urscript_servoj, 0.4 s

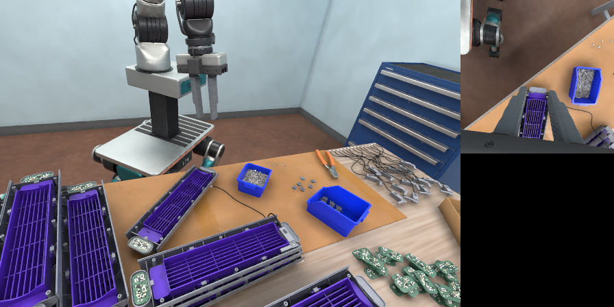R joints -51 22 3 111 7 40 49, 286 402 183, -1 16 -99, 0 99 16, 36. Torso joints 167. Camera 840 688 468, -78 -28 -56, -40 91 10
servoj([-0.8824, 0.3826, 0.0585, 1.9415, 0.1180, 0.6984, 0.8478])
rq_move(183)
set_torso([0.167])

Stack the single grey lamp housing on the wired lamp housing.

servoj([-0.4893, 0.5216, 0.2171, 1.9374, 0.3629, 0.4958, 0.3590])
